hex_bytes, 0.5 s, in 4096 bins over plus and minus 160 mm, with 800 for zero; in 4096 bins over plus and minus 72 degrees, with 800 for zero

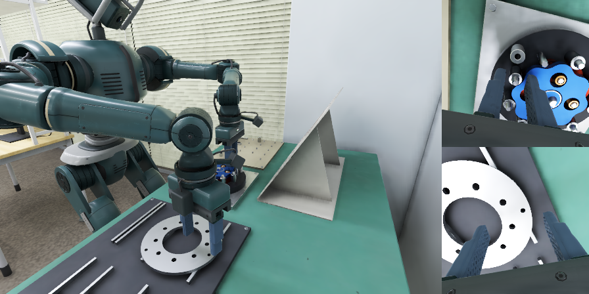R -46 310 352, 0 100 0, 74 0 -68, 65. L 24 307 690, 2 100 1, -47 2 -88, 24. Base. Camera 363, -1 35 94, 100 3 0

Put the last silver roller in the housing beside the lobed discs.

80080080080080080068B7F1787740800800800CD5800800800
